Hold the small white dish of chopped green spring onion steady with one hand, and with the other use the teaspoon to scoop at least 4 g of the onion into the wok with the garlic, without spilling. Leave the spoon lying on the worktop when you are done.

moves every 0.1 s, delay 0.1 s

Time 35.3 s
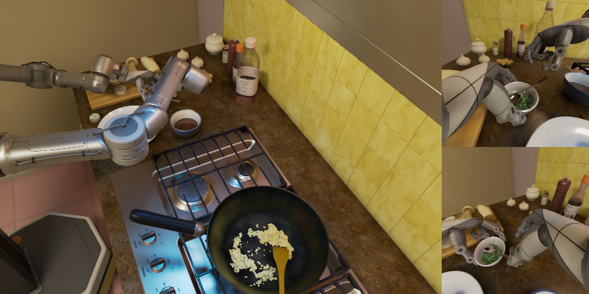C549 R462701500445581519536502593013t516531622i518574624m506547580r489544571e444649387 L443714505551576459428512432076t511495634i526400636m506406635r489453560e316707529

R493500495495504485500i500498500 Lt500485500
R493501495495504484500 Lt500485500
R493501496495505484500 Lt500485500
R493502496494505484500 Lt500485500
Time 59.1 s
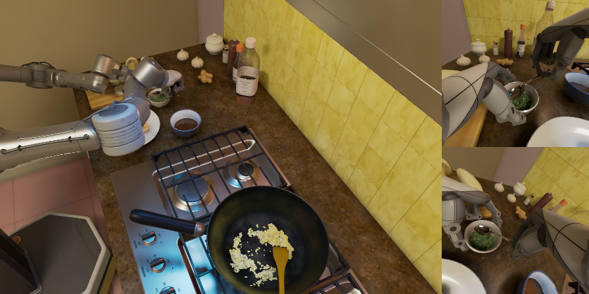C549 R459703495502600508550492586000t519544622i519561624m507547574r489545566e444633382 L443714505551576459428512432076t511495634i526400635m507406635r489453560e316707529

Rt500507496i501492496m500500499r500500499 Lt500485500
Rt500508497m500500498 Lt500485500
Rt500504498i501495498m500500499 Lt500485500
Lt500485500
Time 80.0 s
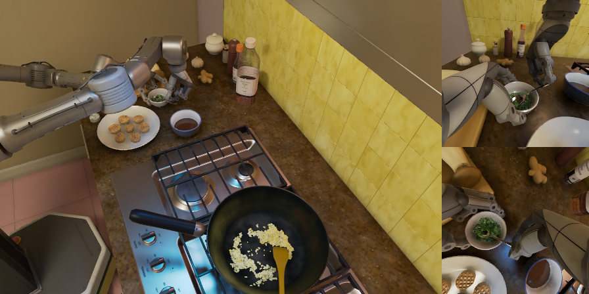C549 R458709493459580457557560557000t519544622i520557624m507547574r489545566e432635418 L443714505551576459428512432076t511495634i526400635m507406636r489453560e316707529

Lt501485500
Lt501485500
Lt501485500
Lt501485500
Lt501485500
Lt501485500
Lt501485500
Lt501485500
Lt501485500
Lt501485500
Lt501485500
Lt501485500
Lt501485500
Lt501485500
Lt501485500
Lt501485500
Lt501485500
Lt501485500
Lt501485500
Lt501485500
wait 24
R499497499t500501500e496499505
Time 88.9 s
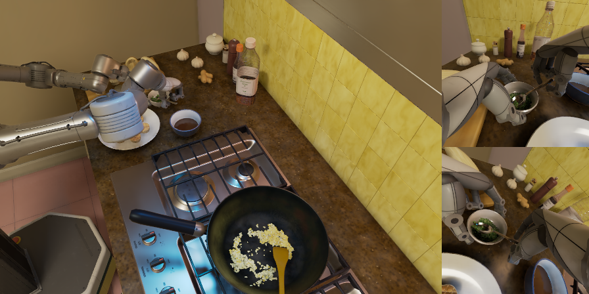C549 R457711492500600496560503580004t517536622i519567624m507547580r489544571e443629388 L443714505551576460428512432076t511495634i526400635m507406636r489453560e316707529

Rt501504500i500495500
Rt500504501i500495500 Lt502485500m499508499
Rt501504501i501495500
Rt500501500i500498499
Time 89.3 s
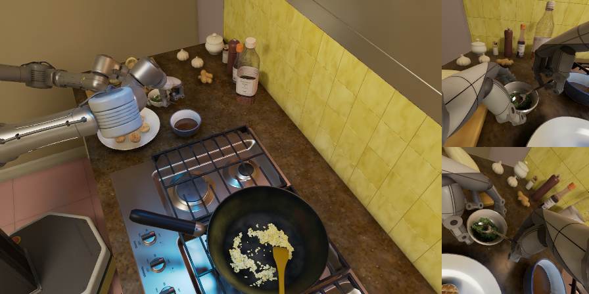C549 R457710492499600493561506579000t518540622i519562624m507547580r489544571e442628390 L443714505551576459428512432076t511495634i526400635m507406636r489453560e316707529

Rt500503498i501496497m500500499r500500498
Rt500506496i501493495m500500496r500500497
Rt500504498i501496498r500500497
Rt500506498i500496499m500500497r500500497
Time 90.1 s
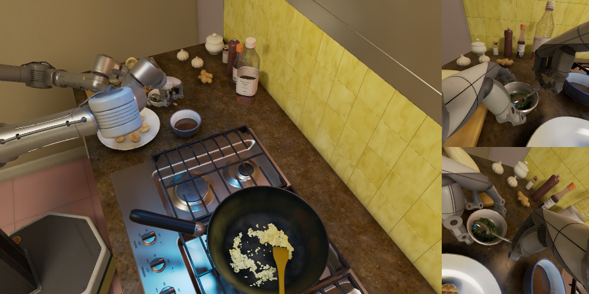C549 R457710492499600493561506579000t518543622i520557622m507547574r489544566e442628390 L443714505551576460428512432076t511495634i526400635m506406635r489453560e316707529

Rt501506498m500500497r500501497 Lt501485500
Lt501485500
Rm500501497r500501498 Lt501485500
Lt501485500
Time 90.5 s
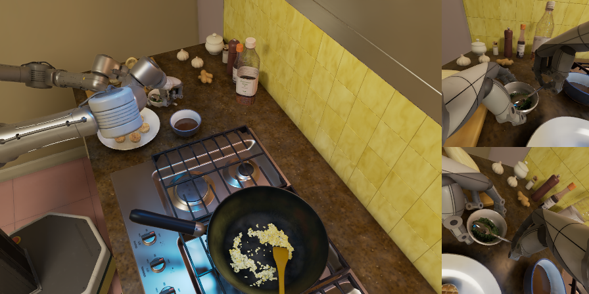C549 R457710492499600493561506579000t518543622i520557623m507547570r489545562e442628390 L443714505551576460428512432076t511495634i526400635m506406635r489453560e316707529

Lt501485500
Rt501507497i500495498m500501499r500501499 Lt501485500
Lt501485500
R499498500 Lt501485500
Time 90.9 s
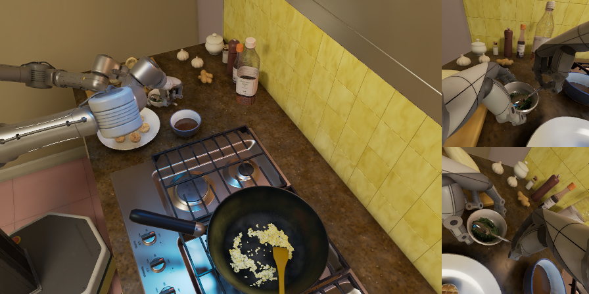C549 R457710492499600493561506579000t518543622i520557623m507548568r489546561e442628390 L443714505551576460428512432076t511495634i526400635m506406635r489453560e316707529

R500497499499500500500 Lt500485500
R500495499498501501500 Lt500485500
R500493499497501502500 Lt500485500
R501491499495501503500 Lt500485500
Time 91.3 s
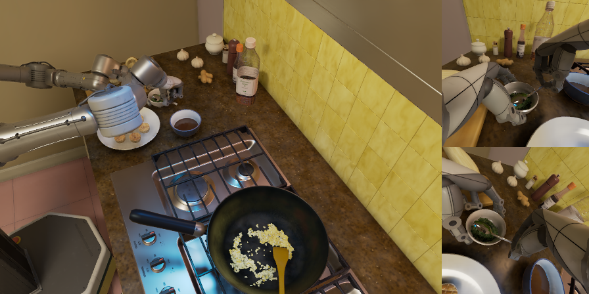C549 R458709491498600492561507579000t518543622i520557623m507549567r489546560e442627390 L443714505551576460428512432076t511495634i526400635m506406635r489453560e316707529

R501488500494501504500 Lt500485500
R501486500492502506500 Lt500485500
R501486500490502507500 Lt500485500
R501487500490502508500 Lt500485500
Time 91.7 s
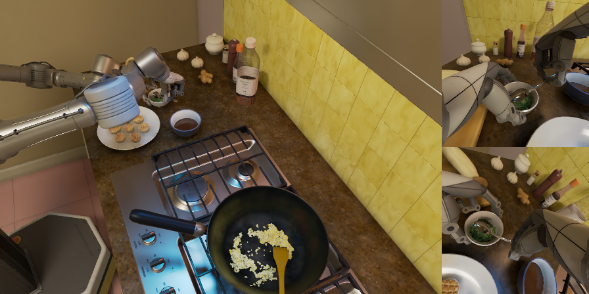C549 R458705491492598483562518577000t518543622i520557623m507549567r489546560e440622394 L443714505551576460428512432076t511495634i526400635m506406635r489453560e316707529

R500489500491502507500 Lt500485500m501507499
R500491500493501505500 Lt500485500
R500494500496501503500 Lt500485500
Rt501507497i501496499 Lt500485500
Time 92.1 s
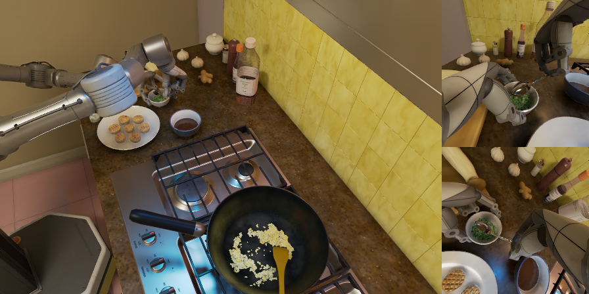C549 R458701491481594471561534572000t518543622i520557623m507549567r489546560e437620401 L443714505551576459428512432076t511495634i526400635m507406635r489453560e316707529

Lt500485500
Lt500485500
Lt500485500
Lt500485500
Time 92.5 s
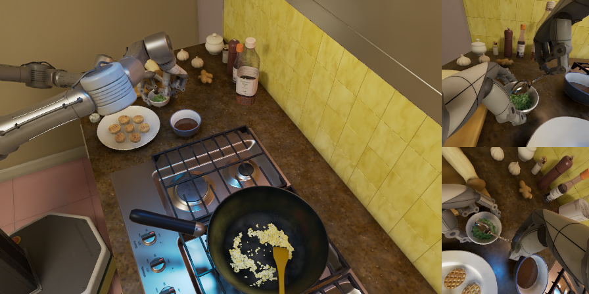C549 R458700491480593470561536571000t518543622i520557623m507549567r489546560e437620402 L443714505551576459428512432076t511495634i526400635m507406635r489453560e316707529

R502498498 Lt500485500
R507496496500502500500e499500502 Lt500485500
R513494494501503501500e500500501 Lt500485500
R517492492501504502500 Lt500485500
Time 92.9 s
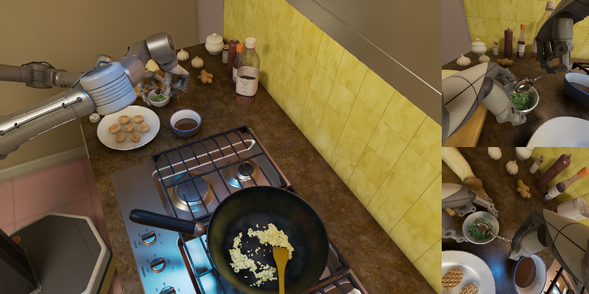C549 R461700490479593471562536570000t518543622i520557623m507549567r489546560e437620402 L443714505551576459428512432076t511495634i526400635m507406635r489453560e316707529

R522490490501506502500 Lt500485500
R525490491502507502500 Lt500485500
R525493492503508503500 Lt500485500
R523498495503509503500 Lt500485500
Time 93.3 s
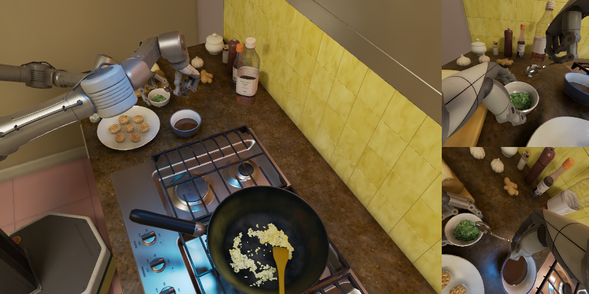C549 R471696487473593475567537565000t518543622i520557623m507549567r489546560e438620400 L443714505551576460428512432076t511495634i526400635m507406635r489453560e316707529

R520503499503511504500 Lt500485500
R517508503503513505500 Lt500485500
R515513506504515505500 Lt500485500
R514514508505516505500 Lt500485500
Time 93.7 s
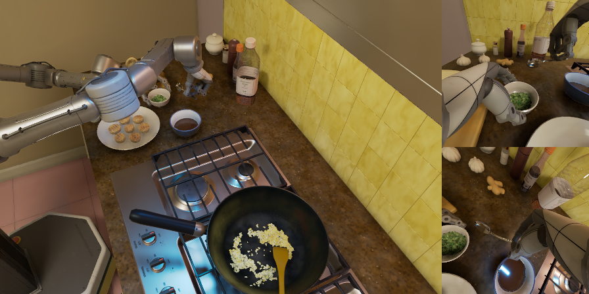C549 R479699488463592485574539554000t518543622i520557623m507549567r489546560e439625401 L443714505551576460428512432076t511495634i526400635m507406635r489453560e316707529

R512516507504516506500 Lt500485500
R511517506504515505500 Lt500485500
R509519505504514504500e496519517 Lt500485500
R507519503504512504500 Lt500485500
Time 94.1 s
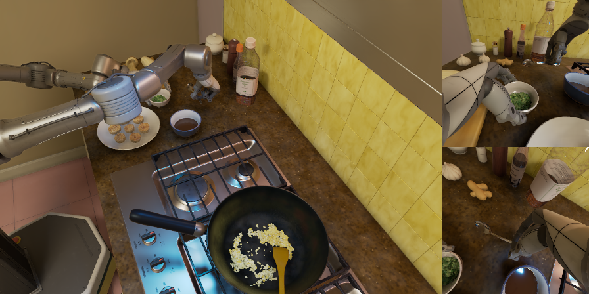C549 R485706491453588500582543538000t518543622i520557623m507549567r489546560e438633407 L443714505551576460428512432076t511495634i526400635m507406635r489453560e316707529

R503520502503510504500 Lt500485500
R501520500502509503500 Lt500485500
R500519499502507502500 Lt500485500
R500514499502504501500 Lt500485500
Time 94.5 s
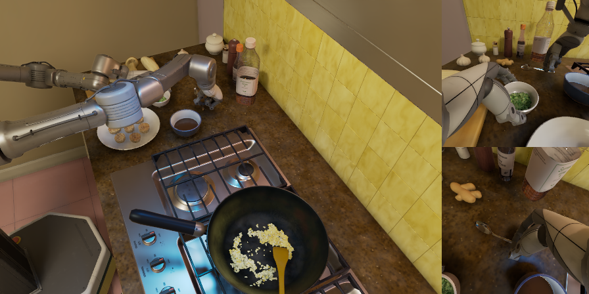C549 R487715493449585511584547528000t518543622i520557623m507549567r489546560e437640410 L443714505551576459428512432076t511495634i526400635m507406635r489453560e316707529

R499509499501502500500 Lt500485500
R498505499 Lt500485500
R497503499 Lt500485500m499508499
Lt500485500
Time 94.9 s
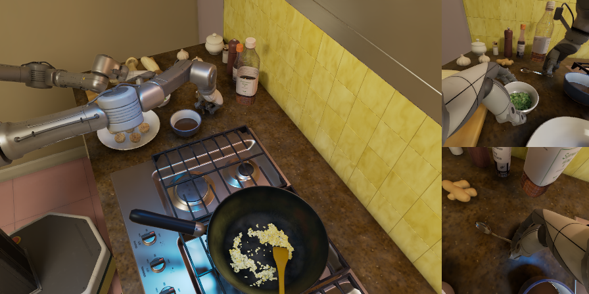C549 R487720493449585513584547526000t518543622i520557623m507549567r489546560e437643410 L443714505551576459428512432076t511495634i526400635m507406635r489453560e316707529

R498500499 Lt500485500
Lt500485500m500507499
Lt500485500i500507501
Lt500485500
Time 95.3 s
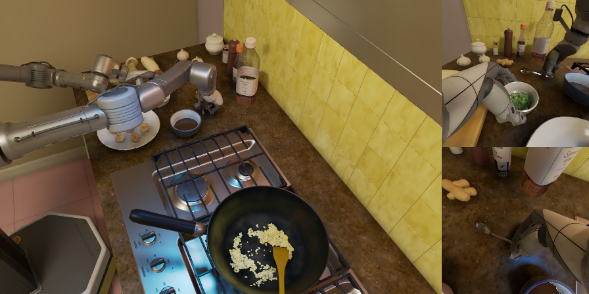C549 R487720493449585513584547526000t518543622i520557623m507549567r489546560e437644410 L443714505551576459428512432076t511495634i526400635m506406635r489453560e316707529

Ri500497499 Lt500485500
Ri500498499 Lt500485500
Rt501503499i500499500 Lt500485500
Rt500499500i501500500 Lt500485500
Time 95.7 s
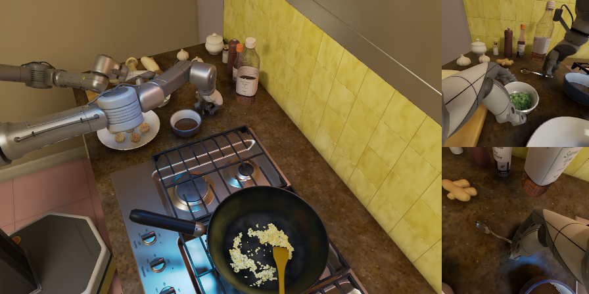C549 R487720493449585513584547526000t518543622i520557623m507549567r489546560e437644410 L443714505551576459428512432076t511495634i526400636m506406635r489453560e316707529

Ri500501500 Lt500485500
Rt500499500 Lt500485500
Ri500502500 Lt499485500
Rt500498499i500503500 Lt499485500
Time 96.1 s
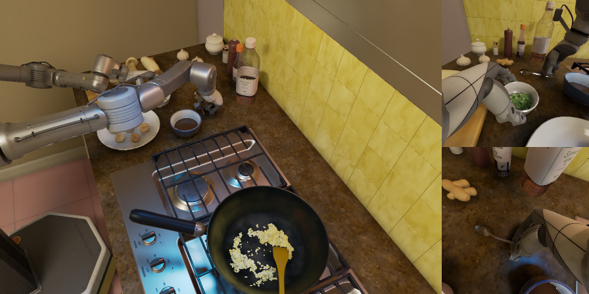C549 R487720493449585513584547526000t518541623i520557623m507549567r489546560e437644410 L443714505551576459428512432076t511495634i526400636m506406635r489453560e316707529

Rt499495499i499508500m500499502r500499502 Lt499485500
Rt499491500i498514501m500499506r500498505 Lt499485500
Ri497517501m500499506r500499506 Lt499484500
Ri496517502m500500507r500499506 Lt499484500
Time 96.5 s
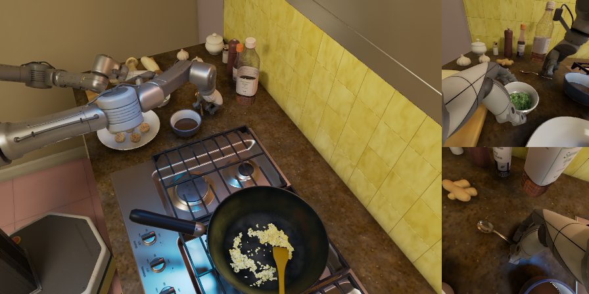C549 R487719493449585513585547526004t517534622i520563621m507548571r489545564e437643410 L443714505551576459428513432076t511495634i526400636m506407635r489453560e316707529

Ri497515503m500500506r500499506 Lt499484500
Ri497513503m500500502 Lt499485500
R500502498i497512503m500500502 Lt499485500
Ri497511503m500500502r500500501 Lt499485500
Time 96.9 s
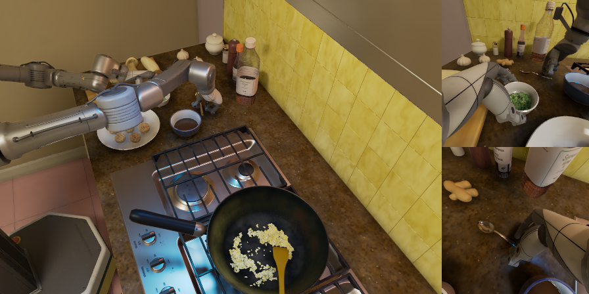C549 R487719493450585513585546526011t517532623i518570622m507548577r489544571e437643410 L442714505551576459428513432076t511495634i526400636m506407635r489453560e316707529

R499501498 Lt499484500
R499500498i497510504m500500502 Lt499484500
R499499498500500500500 Lt499484500m501507499
R499497498500500499500i498507503 Lt499485499
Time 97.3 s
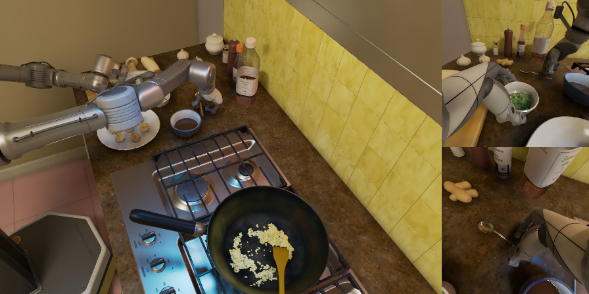C549 R487718493450586513585546526013t517531622i517573624m507547580r489544571e438642409 L443714505551576459428512432076t511495634i526400636m506406635r489453560e316707529

R499495498501501496500i498506502 Lt499485499
R498494498501502493500i498504501 Lt499485499m500507499
R497493498502502489500i499501500e504484489 Lt499485500
R497493499503502486500i501494499e502480489 Lt499485500i499506500
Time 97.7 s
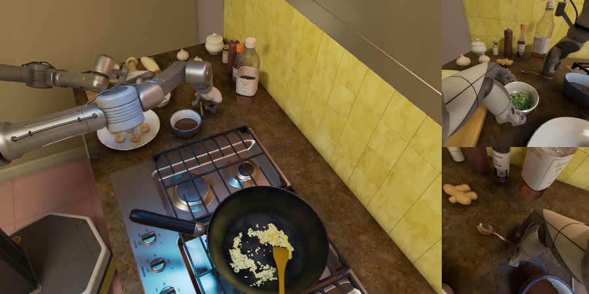C549 R487717493457589515589539525015t517531622i516579626m507547580r489544571e439639405 L443714505551576459428512432076t511495634i526400636m507406635r489453560e316707529

R497494499504502485500i501492498 Lt499485500
R497496499504503484500 Lt499484500
R497496499504503484500 Lt499484500
R497497499504503484500 Lt500484500
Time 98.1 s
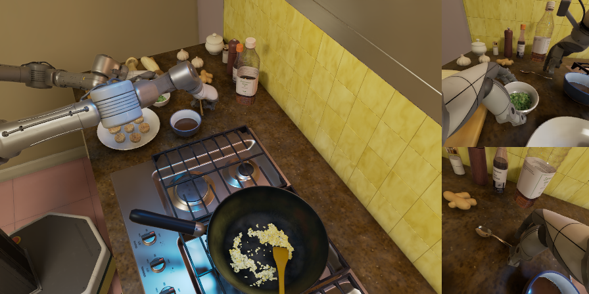C549 R488715493479596521596516523012t517531622i518572624m507547580r489544571e440630399 L443714505551576459428512432076t511495634i526401635m507406635r489453560e316707529

R497497500504502486500 Lt500485500
R497498500504502488500 Lt500485500
R498498500503501491500 Lt500485500
R498499500502501494500e500504502 Lt500485500
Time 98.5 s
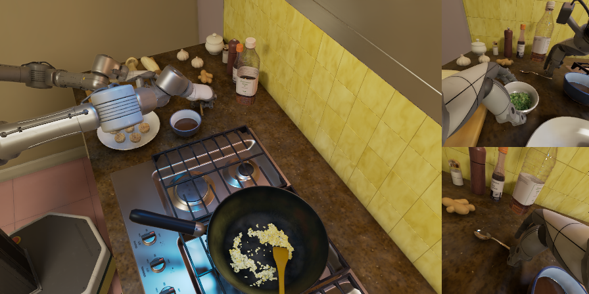C549 R488714493499597526598495521012t517531622i518571624m507547580r489544571e441630395 L443714505551576459428512432076t511495634i526400635m507406635r489453560e316707529

Lt500485500
R498498500500500499500 Lt500485500
Lt500485500
R499499499 Lt500485500
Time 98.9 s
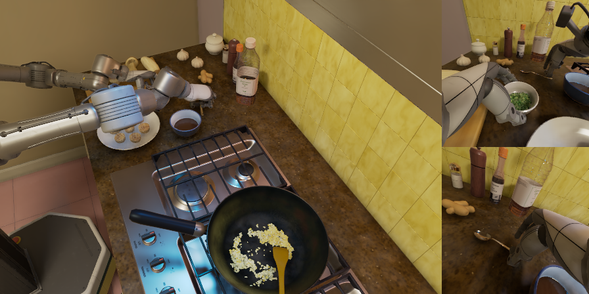C549 R488714494503596527598491520012t517531622i518571624m507547580r489544571e441630395 L443714505551576459428512432076t511495634i526401635m507406635r489453560e316707529

Lt500485500
Lt500485500
R499499499 Lt500485500
R501501498 Lt500485500
R503503496500501500500 Lt500485500
R505505493500502501500 Lt500485500
R506506492 Lt500485500
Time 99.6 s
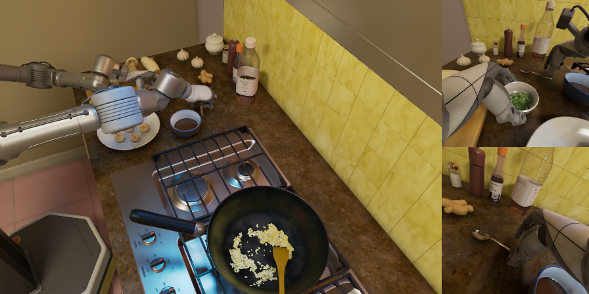C549 R489715493503596527598492520012t517531622i518571624m507547580r489544571e441631395 L443714505551576459428512432076t511495634i526401635m507406635r489453560e316707529

R506507494500501501500 Lt500485500
R504507496 Lt500485500
R501506498 Lt500485500
R499505499 Lt500485500
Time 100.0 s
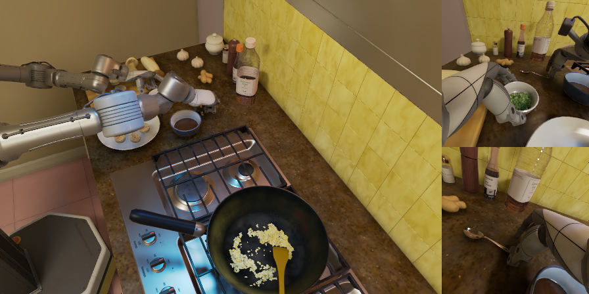C549 R491719491502596527598493518012t517531622i518571624m507547580r489544571e442633394 L443714505551576460428512432076t511495634i526401635m507406635r489453560e316707529

R498503499 Lt500485500
Lt500485500
R499501499t500499500 Lt500485500
Lt500485500
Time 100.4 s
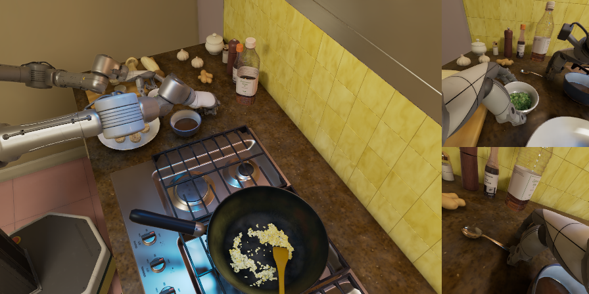C549 R491720490502596527598493518011t517532622i518571624m507547580r489544571e442634394 L443714505551576460428513432076t511495634i526401635m507406635r489453560e316707529

R499499500 Lt500485500
R499498500 Lt500485500
R499496500t499498501 Lt500485500
R497494500 Lt500485500
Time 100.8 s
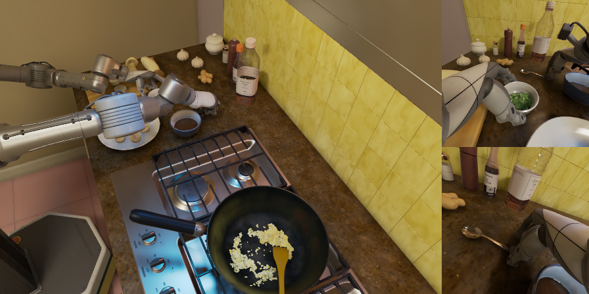C549 R491720490502596527598493518012t517531622i518571624m507547580r489544571e442634394 L443714505551576459428512432076t511495634i526401635m507406635r489453560e316707529

R495493501t500499500 Lt500485500
R492493503t500501500 Lt500485500
R489494505 Lt500485500
R488496505 Lt500485500
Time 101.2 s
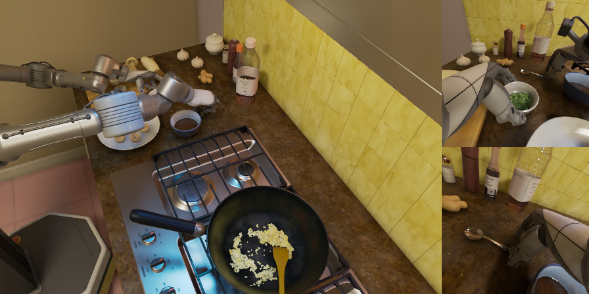C549 R490718491502596527598493518013t516530622i518571624m507547580r489544571e442633394 L443714505551576460428512432076t511495634i526401635m507406635r489453560e316707529

R491497504 Lt500485500
R494498503 Lt500485500
Lt500485500
Lt500485500
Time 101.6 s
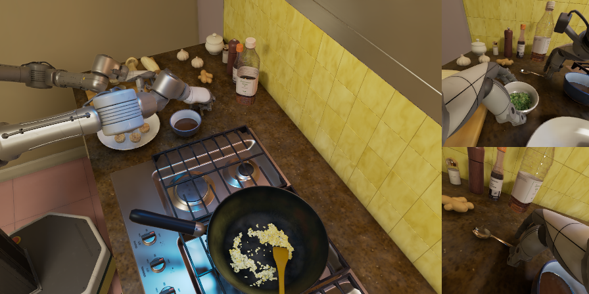C549 R487717493502596527598493518012t516531622i518571624m507547580r489544571e442632395 L443714505551576459428512432076t511495634i526401635m507406635r489453560e316707529

Lt500485500
Lt500485500
R498498499 Lt501485500
R498496499e499499505 Lt501485500
R499495499e498495505 Lt501485500
R499493500e499498504 Lt501485500
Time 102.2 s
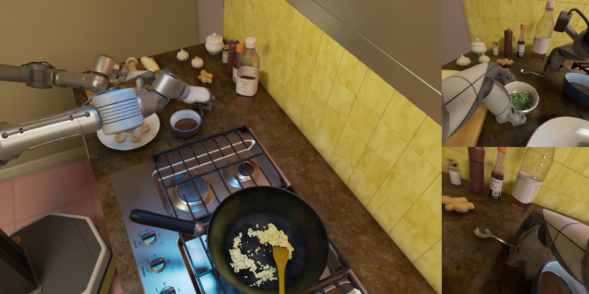C549 R486716493502596527598493518012t516531622i518571624m507547580r489544571e442632395 L443714505551576459428512432076t511495634i526401635m507406635r489453560e316707529

R498493499e499498502 Lt501485500m499507499
R498495498e499499502 Lt501485500
R499497499500500499500 Lt501485500
R499501499500499499500 Lt501485500
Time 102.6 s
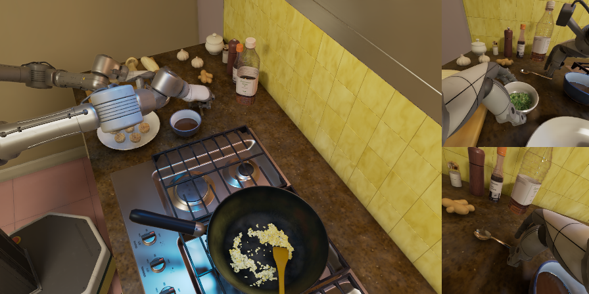C549 R486714493502596527598493518012t516531622i518571624m507547580r489544571e441630395 L443714505551576459428512432076t511495634i526400635m506407635r489453560e316707529

R498505499 Lt501485500i500506501
R498508498 Lt501485500
R499510499 Lt500485500
R499510499 Lt500485500
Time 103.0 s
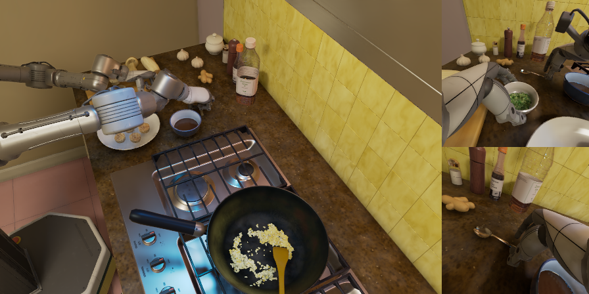C549 R486718493502596527598492519012t516531622i518571624m507547580r489544571e442632395 L443714505551576459428512432076t511495634i526400636m506406635r489453560e316707529

R499508500 Lt500485500
R499506500 Lt500485500
R498504499 Lt500485500
R498503499 Lt500485500
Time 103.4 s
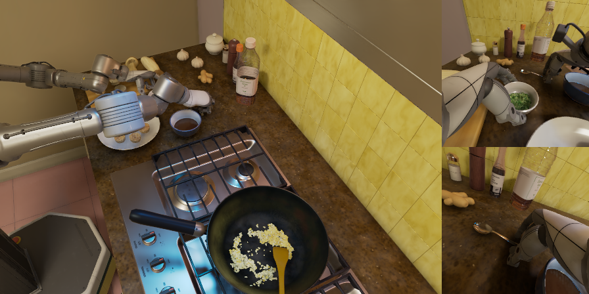C549 R486721493502596527598492519012t517531622i518571624m507547580r489544571e442634395 L443714505551576459428512432076t511495634i526400636m506406635r489453560e316707529

R499503499 Lt500485500
Lt500485500m501507499
Rt499498501 Lt500485500
Lt500485500
Lt500485500
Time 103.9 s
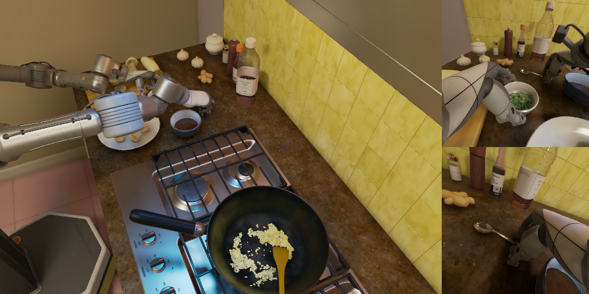C549 R486721493502596527598493519011t517532621i518571624m507547580r489544571e442635395 L443714505551576459428512432076t511495634i526400636m507406635r489453560e316707529

Rt500500501i501496499 Lt500485500
Rt501503501i501494500 Lt500485500
Lt500485500
Rt500503501i500495500 Lt500485500
Rt501504501i501494500 Lt500485500
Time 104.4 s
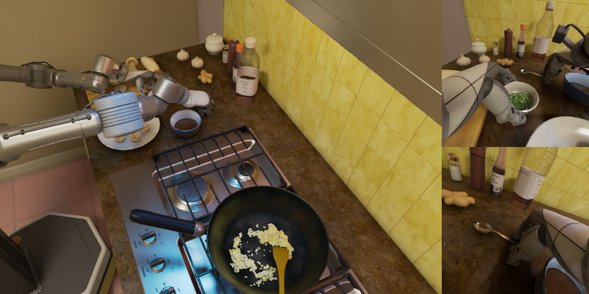C549 R486721493502596527598493519007t517533622i519566624m507547580r489544571e442635395 L443714505551576459428513432076t511495634i526400636m507406635r489453560e316707529

Ri501494500 Lt501485500
Rt501504501i501494500 Lt501485500
Rt500504500i500494499 Lt501485500
Rt501504500 Lt501485500
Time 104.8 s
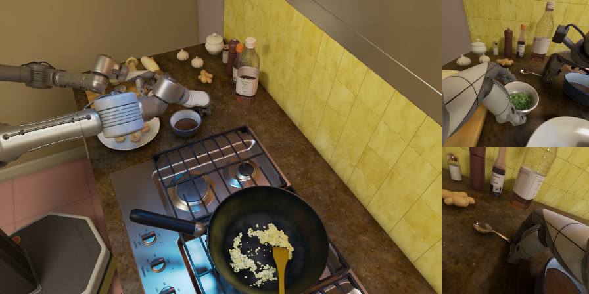C549 R486721493502596527598493519001t517537622i520560624m507547580r489544571e442635395 L443714505551576459428512432076t511495634i526400636m507406635r489453560e316707529

Rt500501500i500499500 Lt501485500
Rt500503499i501496498m500500499 Lt501485500
Rt500504499m500500497r500500498 Lt501485500
Ri501495498r500500497 Lt501485500
Rm500500497r500500497 Lt501485500i499506500
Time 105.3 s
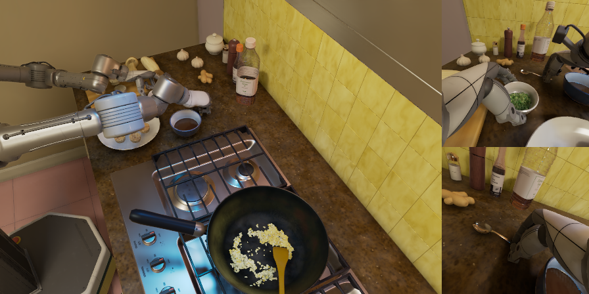C549 R486721493502596527598492519000t518538622i520557623m507547578r489544570e442635395 L443714505551576459428512432076t511495634i526400636m507406635r489453560e316707529

Rt500505499m500500498r500501497 Lt501485500
R499501500 Lt501485500
R499500500 Lt501485500
R499498500 Lt501485500i499506501
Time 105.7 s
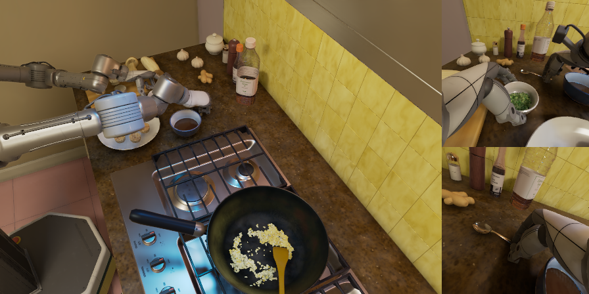C549 R486721493502596527598492519000t518538622i520556624m507547576r489545567e442635395 L443714505551576459428512432076t511495634i526401635m507406635r489453560e316707529

R499495499 Lt501485500
R499491499 Lt501485500
R498487500t500505499m500500499 Lt501485500
R498487500t500504499i500496498m500500498r500500499e498491502 Lt501485500
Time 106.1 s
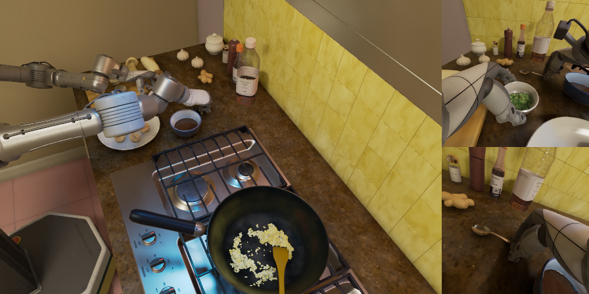C549 R486719493502596527598492519000t518540622i520556624m507547576r489545567e442634394 L443714505551576459428512432076t511495634i526400636m507406635r489453560e316707529

R499488499t500504499m500500497r500500498 Lt501485500
R499490499t500504499i501495498m500500497r500501497
R499494499m500500497
Rt500505498i501495497
